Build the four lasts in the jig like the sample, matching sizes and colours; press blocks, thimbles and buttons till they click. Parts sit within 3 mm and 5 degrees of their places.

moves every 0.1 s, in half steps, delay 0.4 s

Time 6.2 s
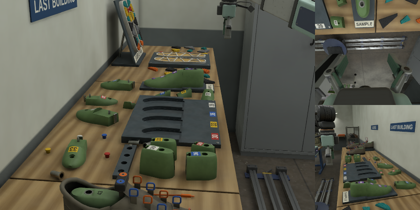C520 R573573666500600500509500600096e583520643

hold
R497498500
R493492499500500500488
R470496499
R436504499
R397522500500504500500
R364538499500508500500
R346550498500510500500
R339556496500510500500
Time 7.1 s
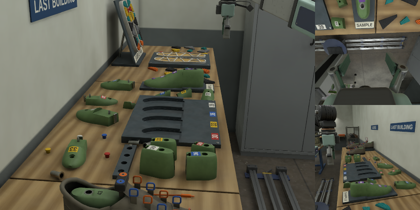C520 R571572666500600500509500600083e582520643

R336560497500510500500
R334562495500510500500
R333562497501508501500
R333562497501508501500
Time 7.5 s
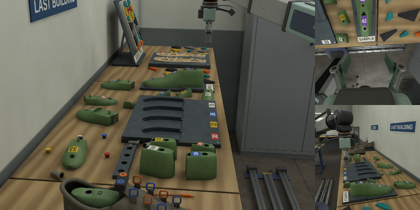C520 R554577666500600500512500599084e566524644

R333560497501508501500
R334560495500508500500
R334560495499508501500
R334562498499510501500
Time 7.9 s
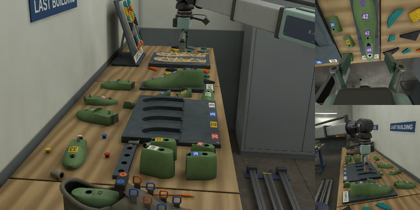C520 R525587666501600500518500598084e542532645

R336562497499510501500
R337560498500510500500
R350558496501510501500
R368554497501508501500
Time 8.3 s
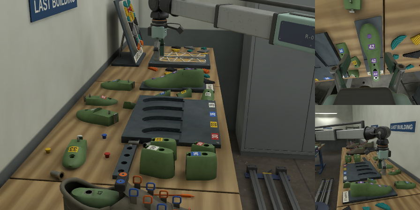C520 R502596665501600500522500598084e518540646

R390548496501506501500
R408548497
R432544498
R459536499
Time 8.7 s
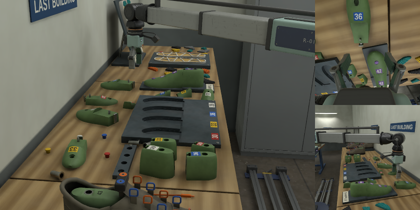C520 R474606665501600500528500596084e494549648

R480522500
hold
R497506500
hold
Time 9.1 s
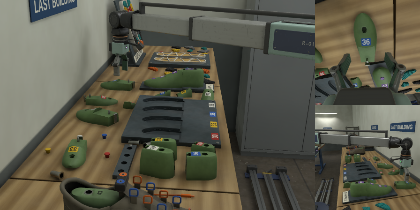C520 R460614665501600500529499596084e479555648

hold
hold
R500506500
R501516499
